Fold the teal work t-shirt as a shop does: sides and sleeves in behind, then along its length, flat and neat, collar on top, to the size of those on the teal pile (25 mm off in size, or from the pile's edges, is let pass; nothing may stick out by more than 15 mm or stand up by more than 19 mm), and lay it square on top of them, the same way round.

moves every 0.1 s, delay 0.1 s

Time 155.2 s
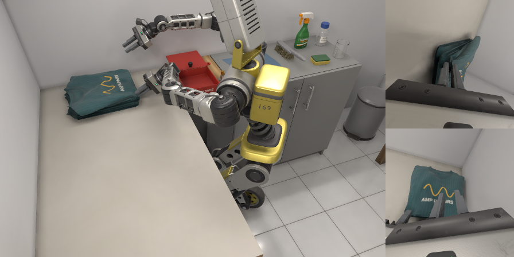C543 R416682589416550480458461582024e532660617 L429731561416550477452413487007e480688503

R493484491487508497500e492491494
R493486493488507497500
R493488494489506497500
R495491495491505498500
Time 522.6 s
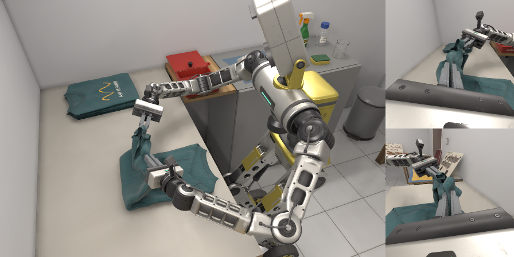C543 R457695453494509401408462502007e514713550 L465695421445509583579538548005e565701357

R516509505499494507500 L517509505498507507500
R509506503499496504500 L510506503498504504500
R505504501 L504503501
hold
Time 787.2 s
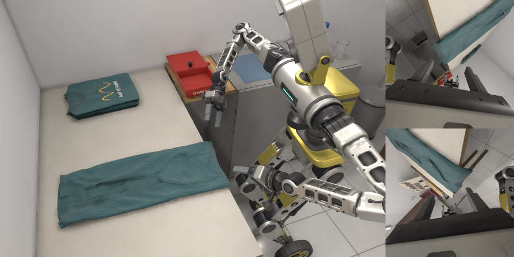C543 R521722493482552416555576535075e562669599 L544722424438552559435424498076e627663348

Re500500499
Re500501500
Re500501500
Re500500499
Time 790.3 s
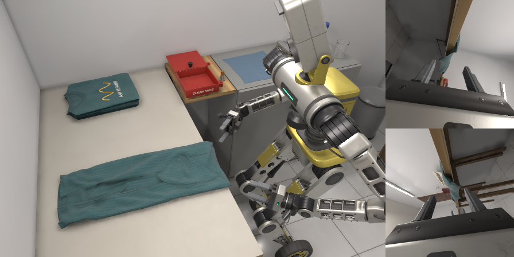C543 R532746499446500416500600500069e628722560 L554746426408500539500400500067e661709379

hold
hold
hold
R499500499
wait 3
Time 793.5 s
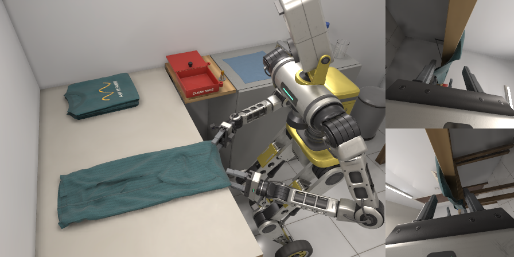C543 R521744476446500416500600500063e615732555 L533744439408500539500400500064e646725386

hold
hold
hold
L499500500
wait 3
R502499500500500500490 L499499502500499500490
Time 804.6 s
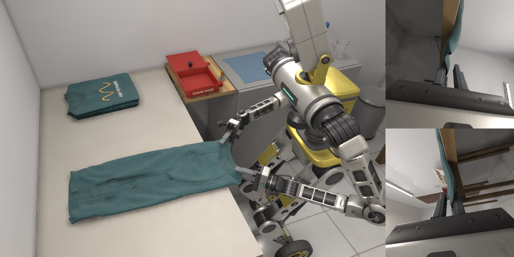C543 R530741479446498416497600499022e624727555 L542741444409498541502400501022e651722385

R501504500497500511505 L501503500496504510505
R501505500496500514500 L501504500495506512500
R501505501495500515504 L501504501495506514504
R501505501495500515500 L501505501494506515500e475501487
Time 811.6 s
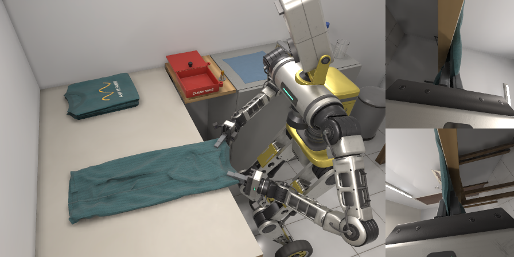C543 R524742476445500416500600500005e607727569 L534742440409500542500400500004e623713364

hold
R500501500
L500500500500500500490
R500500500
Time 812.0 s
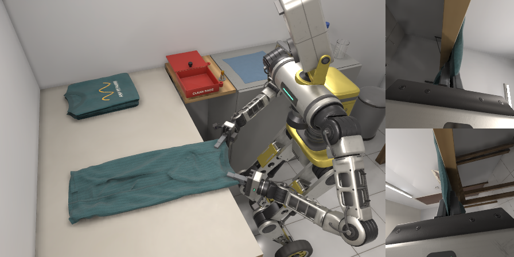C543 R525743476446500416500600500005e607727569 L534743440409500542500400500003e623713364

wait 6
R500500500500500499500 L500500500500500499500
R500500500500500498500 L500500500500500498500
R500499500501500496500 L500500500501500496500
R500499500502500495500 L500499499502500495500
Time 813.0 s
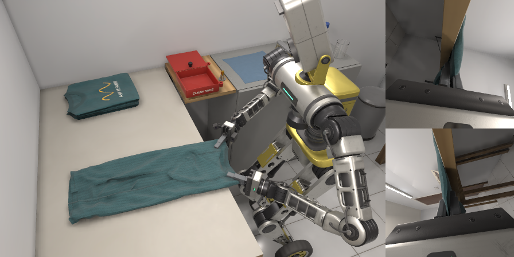C543 R525743476446501416502600500005e605726571 L534743440409502542498400500003e624713364

R499499500502500493500 L500499500502500493500
R499499499503500491500 L499499500503500491500
R499498499503500489500 L499499499503500489500
R499497500504500488500 L499499499504500488500
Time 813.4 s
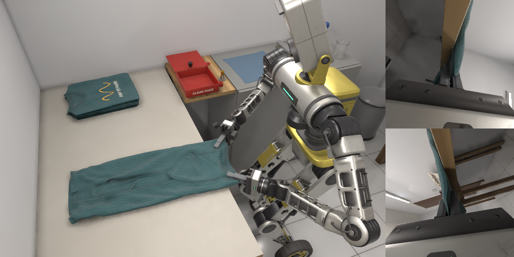C543 R524742475446511416514599504005e593721580 L534742440410511542486401495003e624711362

R499497500504499486500 L499499500504500486500
R499497500505499485500 L499498500505500485500
R499497500505500485500 L499498500505500484500
R499497500505500484500 L499498500505500484500
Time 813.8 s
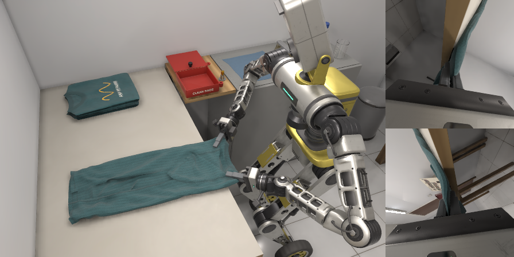C543 R524741475451528417534593511005e572710588 L533741439414527543466407489003e620706359

R499497500505500484500 L500497500505500484500
R499496500505500485500 L500497499505500484500
R499495500505500485500 L500496500505500484500
R499494500505500484500 L500496500505500484500
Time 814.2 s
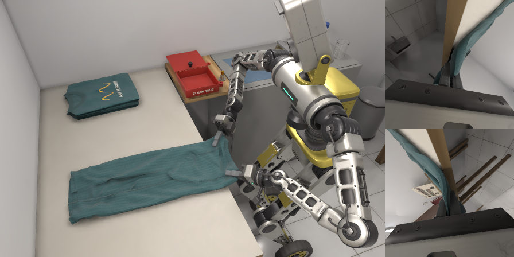C543 R523739475459544420556582517005e558701589 L533740439422543546445418483003e613699355

R500494499505500484500 L500495500505500484500
R500493499505499484500 L500494500505500484500
R500492500505499484500 L501493500505500484500
R500491500505500484500 L501492500505500484500
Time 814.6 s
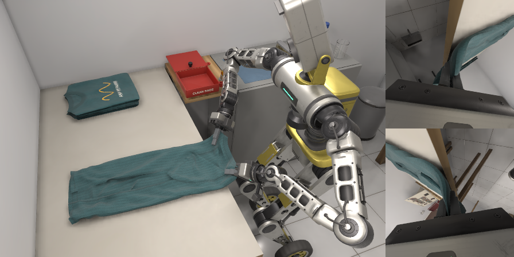C543 R523736475472559424573564523005e549694587 L533737439434557550427435478003e606691352

R500490500505500484500 L501491500506500484500
R500488499505500484500 L501489500506500484500
R501486499505500484500 L502487501505500483500e487480497
R502483500504500484500 L502485501505500483500e487480498
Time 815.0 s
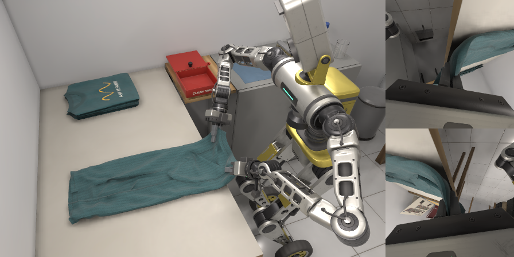C543 R523731475487569429586543527005e543689585 L533733439449567554414456474003e601683351

R502480501504500484500 L503481502505500484500
R503477501505500485500 L505478502505500485500
R504475500504500487500 L505475502504500487500
R505474501503500489500 L505474502504500488500
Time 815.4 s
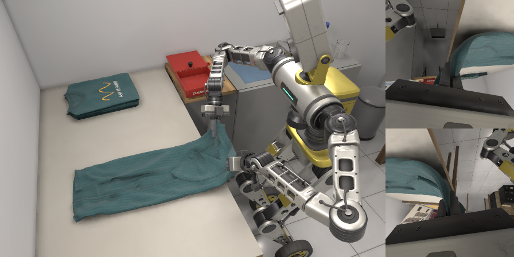C543 R524722476503575434593521529005e538685582 L535724440465573559407479471003e598676350

R505473502503500491500 L506474502503500491500
R505473501502500493500 L506473502503500493500
R506474501501500495500 L506473502502500495500
R505474502501500496500 L505474502501500496500
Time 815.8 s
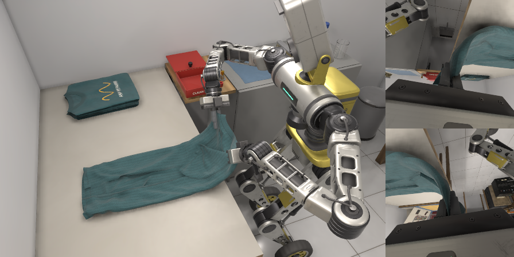C543 R526710476513576437595508529005e535682580 L537712441474574562405492471003e597672350

R506474502 L506475503
R506475501 L506475503
R506476501 L505476502501500499500
R505478501 L504478501
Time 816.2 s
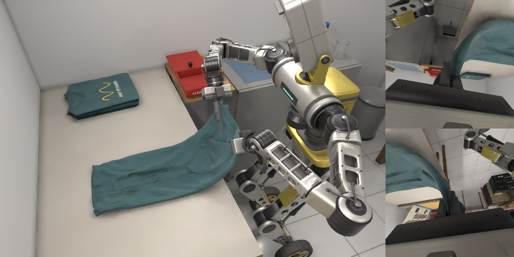C543 R529699477515577437596506529005e533678579 L540700442476574562405494471003e596668350

R504481501e497489498 L504481501500500500500e500489500
R503484501 L504484502
R503487502500500501500 L503487501500500501500
R502490501 L502490501
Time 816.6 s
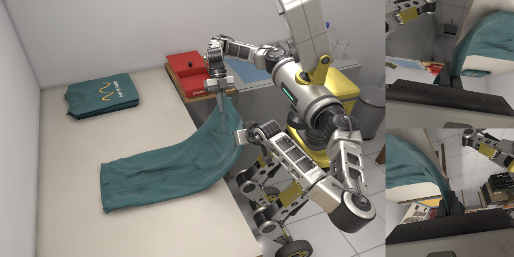C543 R530691478514577437596506529005e532674579 L541692442476574563405494470003e596665350

R502493500 L502493501
R501496500 L501496501
hold
hold
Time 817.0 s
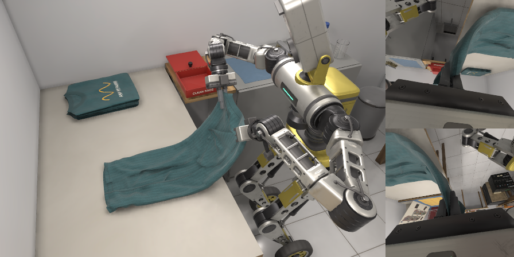C543 R531688478514577437595507529005e532673579 L542690442476574563405494471003e596664350

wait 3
L501500500
R501498500 L502499500
R503497501 L503497501
R506495502 L506494502
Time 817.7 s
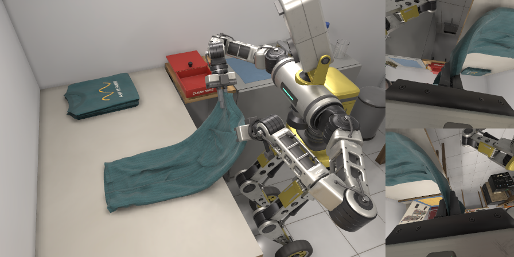C543 R532688478514577437595507529005e532673579 L543689443476574563405493470003e596664350

R509493503 L508493502
R510491503 L509492502
R509492503 L509492503500500500500
R506494502 L507494502
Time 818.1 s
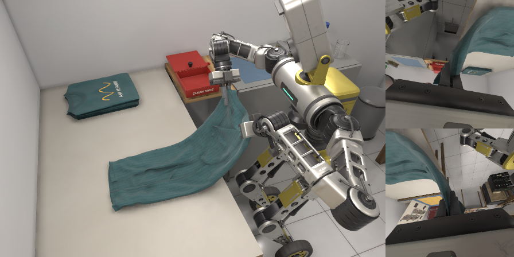C543 R535684479514577437596507529005e533671579 L546686444475574563405493470003e597662350

R504496501 L504496501
hold
hold
hold
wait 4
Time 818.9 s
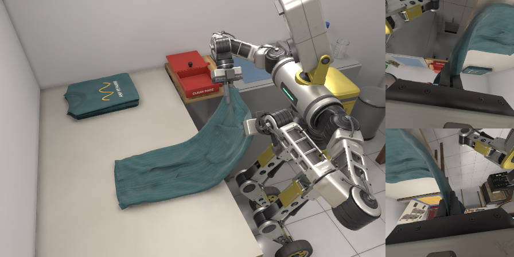C543 R536683479514577437595507529005e533671579 L547685444475574563405493470003e598662350

hold
B501500500
B506500500
B517500500
R499500500 B531500500
B543500500
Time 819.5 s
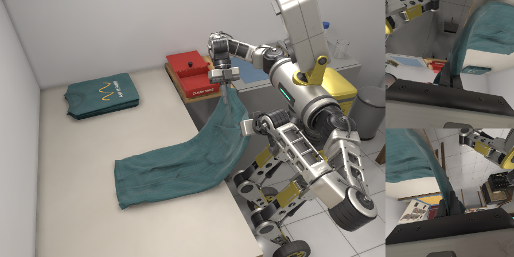C543 R530683478514577437595507529005e526671578 L541685442475574562405493470003e591662348

L499500500 B551500499
L500500500 B557500499
B561500500
B562500500
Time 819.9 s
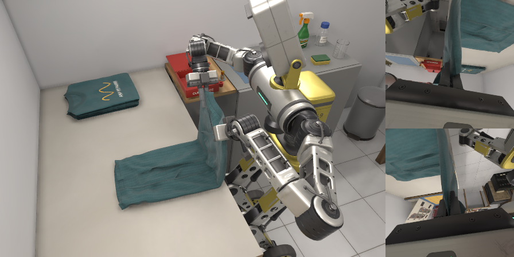C543 R506683471514577437596507529005e502671572 L517685436475574563405493471003e567662342

B559500500
B554500499
B546500499
B535500500
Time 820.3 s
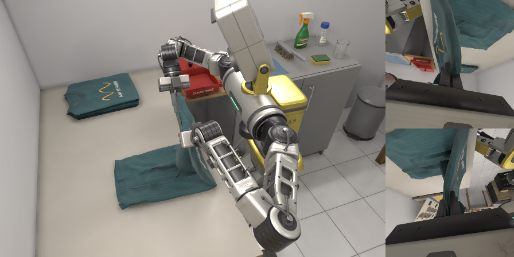C543 R482683465514577437596506529005e479671566 L493685430476574563405493471003e543662336

B523500500
B510500500
hold
hold
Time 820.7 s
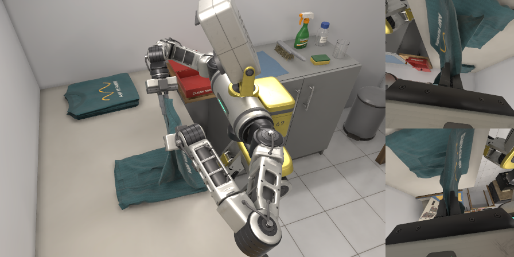C543 R476683464514577437596506529005e473671564 L487685428476574563405493471003e537662334

B501500500
hold
hold
hold
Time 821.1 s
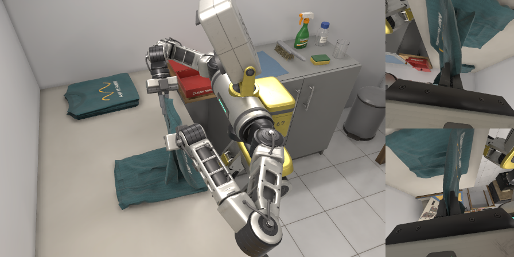C543 R476683464514577437596506529005e472671564 L487685428476574563405493471003e537662334

hold
hold
hold
hold
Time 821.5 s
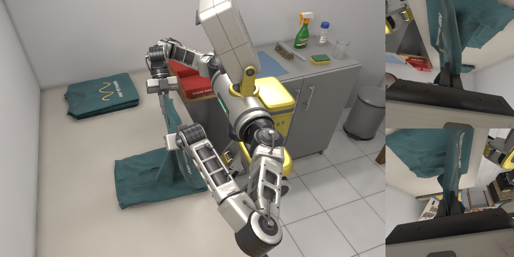C543 R476683464514577437596507529005e472671564 L487685428475574563405493471003e537662334

hold
hold
hold
hold
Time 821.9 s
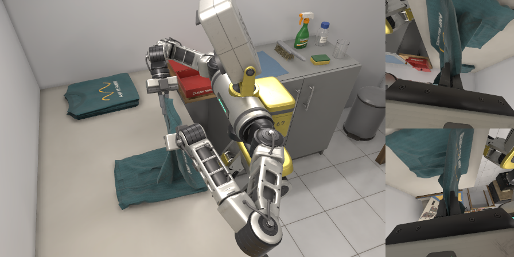C543 R476683464514577437596507529005e472671564 L487685428476574563405493471003e537662334

hold
hold
hold
hold
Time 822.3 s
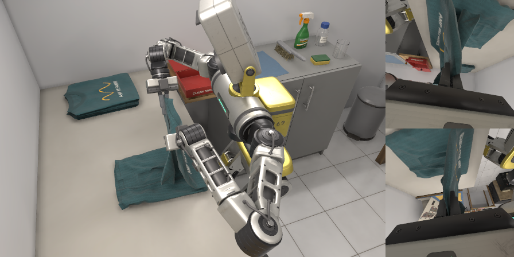C543 R476683464514577437596507529005e472671564 L487685428476574563405493471003e537662334

hold
hold
hold
hold
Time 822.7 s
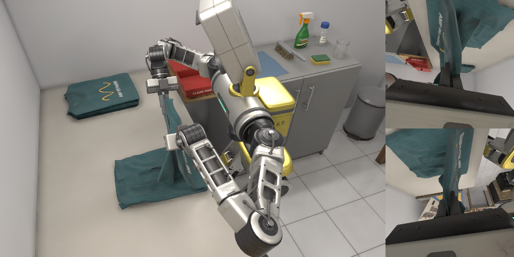C543 R476683464514577437596507529005e472671564 L487685428476574563405493471003e537662334

hold
hold
hold
hold
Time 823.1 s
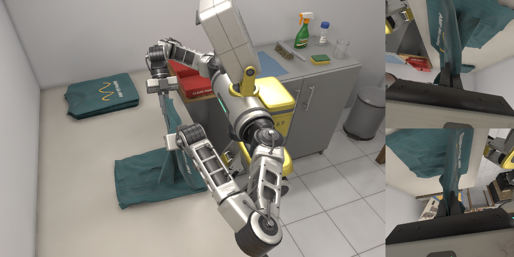C543 R476683464514577437596507529005e472671564 L487685428476574563405493471003e537662334

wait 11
L500500501
L500499502
L500498504
R501500500 L499497506
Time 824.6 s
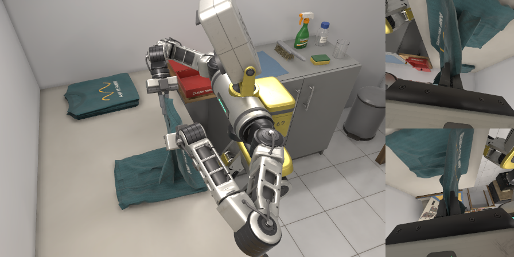C543 R476683464514577437596507529005e472671564 L487684429476574563405493471003e536662334

L499497508
R501499501 L499497511
R501499501 L498497513
R501499501 L498498514
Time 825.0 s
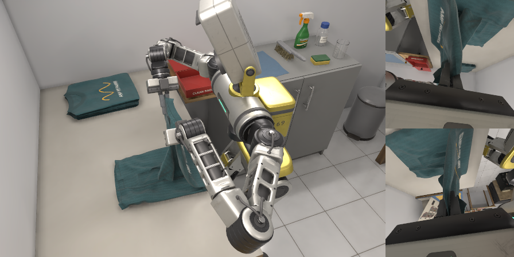C543 R476683464514577437596507529005e473671564 L486683434476574563405493471003e530660336

R502499500 L498498514
R502499500 L498499514
L498500514
R501500501 L498500514
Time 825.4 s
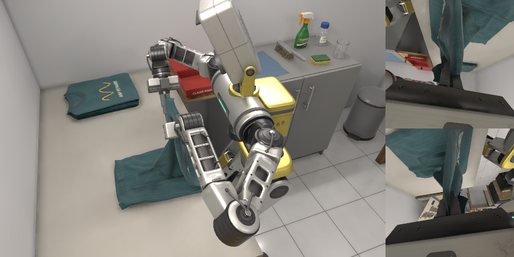C543 R477683464514577437596507529005e473670564 L485683440476574563405493471003e523658340

R502500501 L498499513
L499500512
R501499500 L499500510
L499500507
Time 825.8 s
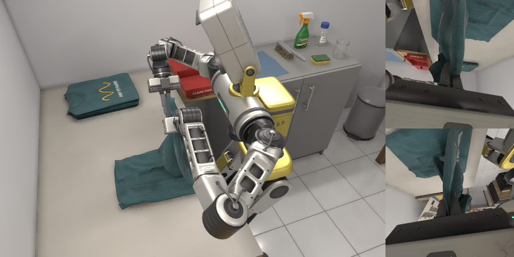C543 R477683464514577437596507529005e473670564 L485683445476574563405493471003e517657343

L499500504
R501500500 L500501503
hold
hold
